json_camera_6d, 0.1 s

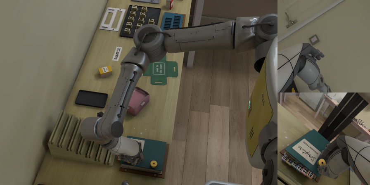R -33 243 1275, -2 65 76, 100 6 -3, 15, tips 16 34 134, 26 66 135, 6 64 135, -11 45 62. L -76 259 839, -67 -64 38, 74 -50 46, 104, tips 9 10 133, 25 -112 135, 6 -113 135, -11 -113 131. Base. Camera 1176, 1 -65 -76
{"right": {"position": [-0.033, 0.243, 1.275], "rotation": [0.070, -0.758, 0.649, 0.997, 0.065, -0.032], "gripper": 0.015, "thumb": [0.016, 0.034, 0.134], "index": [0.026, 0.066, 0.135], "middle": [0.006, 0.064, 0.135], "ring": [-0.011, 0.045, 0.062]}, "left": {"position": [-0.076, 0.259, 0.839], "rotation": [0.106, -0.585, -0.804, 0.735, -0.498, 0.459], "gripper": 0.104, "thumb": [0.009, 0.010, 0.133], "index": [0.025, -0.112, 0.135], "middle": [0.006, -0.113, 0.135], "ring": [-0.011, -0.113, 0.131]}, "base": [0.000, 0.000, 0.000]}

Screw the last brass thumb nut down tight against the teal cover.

{"right": {"position": [-0.033, 0.241, 1.276], "rotation": [0.508, -0.647, 0.569, 0.861, 0.394, -0.321], "gripper": 0.001, "thumb": [0.016, 0.046, 0.131], "index": [0.025, 0.059, 0.133], "middle": [0.006, 0.060, 0.134], "ring": [-0.011, 0.046, 0.060]}, "left": {"position": [-0.075, 0.259, 0.839], "rotation": [0.107, -0.585, -0.804, 0.735, -0.498, 0.461], "gripper": 0.104, "thumb": [0.009, 0.010, 0.133], "index": [0.025, -0.112, 0.135], "middle": [0.006, -0.113, 0.135], "ring": [-0.011, -0.113, 0.131]}, "base": [0.000, 0.000, 0.000]}
